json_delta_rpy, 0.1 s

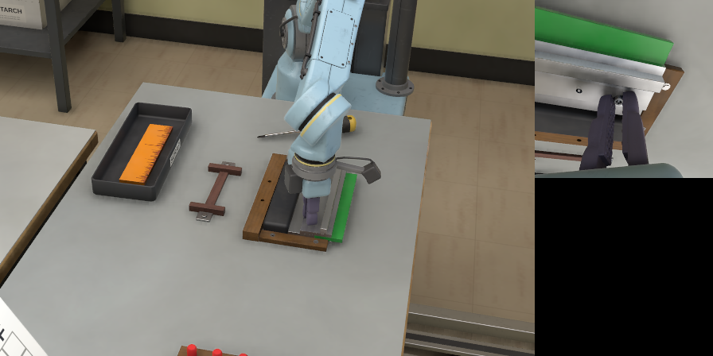R 658 105 31, 0 0 -100, 90 44 0, 9. Camera 1795 258 903, -80 -16 -57, -21 98 3

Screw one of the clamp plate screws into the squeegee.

{"arm": {"position": {"x": -0.1, "y": -1.0, "z": 0.0}, "rotation": {"roll": 0.0, "pitch": 0.0, "yaw": -12.3}, "grip": 0.12}}
